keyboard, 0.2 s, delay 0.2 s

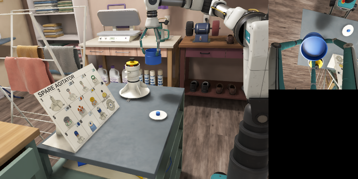R 93 317 1249, 0 100 0, -63 0 -78, 86, tips 0 -47 198, 44 26 199, -43 26 199. Base. Camera 586, -3 41 91, 100 7 0

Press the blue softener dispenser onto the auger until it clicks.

> a38 r11 w2 x15
